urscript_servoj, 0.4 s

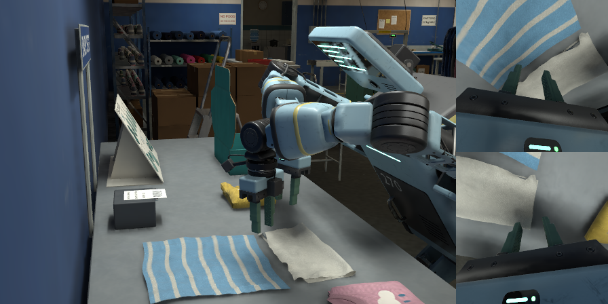R joints 152 15 -107 106 113 -75 55, 442 -13 93, 3 0 -100, 48 -88 2, 40. L joints 152 23 -118 90 -62 77 5, 546 124 84, -3 2 -100, -79 -62 1, 40. Torso joints 305. Base. Camera 854 1127 515, -21 -95 -24, -98 22 0
servoj([2.6545, 0.2554, -1.8642, 1.8415, 1.9737, -1.3084, 0.9610]) # right
rq_move(162) # right
servoj([2.6485, 0.4045, -2.0573, 1.5718, -1.0904, 1.3503, 0.0892]) # left
rq_move(161) # left
set_torso([0.305])
set_base([0.000, 0.000, 0.0000])

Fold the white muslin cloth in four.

servoj([2.6684, 0.1509, -1.8647, 1.8424, 1.9682, -1.2530, 1.1965]) # right
servoj([2.6297, 0.4439, -2.0324, 1.6395, -1.1003, 1.3598, 0.4140]) # left
set_base([0.000, 0.000, 0.0001])
